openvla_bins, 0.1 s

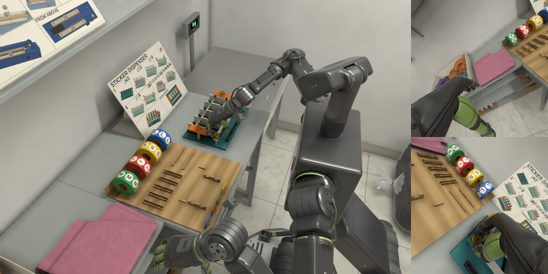R 51 -13 1405, 0 73 68, -100 -5 6, 16, tips 14 32 124, 24 63 126, 6 62 126, -10 43 56, -22 42 51. L -50 310 802, 1 73 68, 95 20 -23, 96, tips 15 12 123, 21 -106 124, 4 -106 125, -13 -107 122, -28 -104 102. Base. Camera 1792, 0 -73 -68

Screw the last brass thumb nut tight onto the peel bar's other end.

128 129 128 127 157 154 5 128 128 128 128 128 128 128 128 128 128 128 128 128 128 128 128 128 128 128 128 128 255 128 128 128 128 128 128 128 128 128 128 128 128 128 128 128 128 128 128
